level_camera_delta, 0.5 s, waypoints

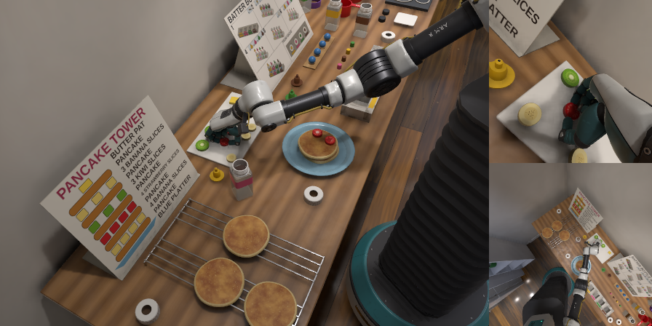R -101 894 808, -1 100 0, -98 -1 21, 14, tips 17 25 106, 18 66 108, 6 43 74, -10 40 66, -21 39 59. Base. Camera 1760, -3 77 63, 100 4 0

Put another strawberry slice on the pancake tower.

R529468496501501500497t500501500i500497500m500500498r500500499l500500499 B500500500
